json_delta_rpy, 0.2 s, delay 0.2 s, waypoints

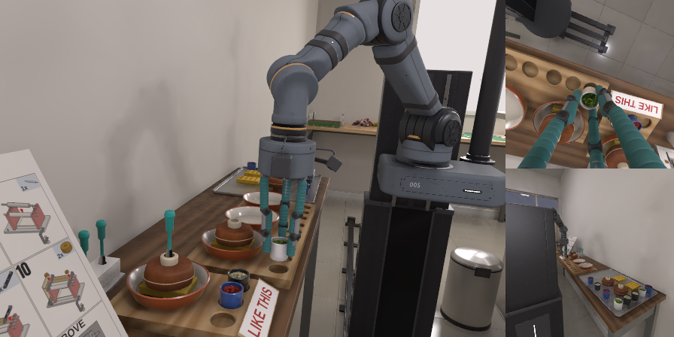R 497 -300 66, 0 0 -100, 46 89 0, 36. Base. Camera 1154 -192 359, -94 -24 -22, -26 96 5

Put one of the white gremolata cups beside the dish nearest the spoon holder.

{"arm": {"position": {"x": 1.9, "y": 0.5, "z": -24.0}, "rotation": {"roll": -0.1, "pitch": 0.1, "yaw": 0.6}, "grip": 0.26}, "base": {"forward": -0.7, "left": 0.0, "turn_left": 0.0}}
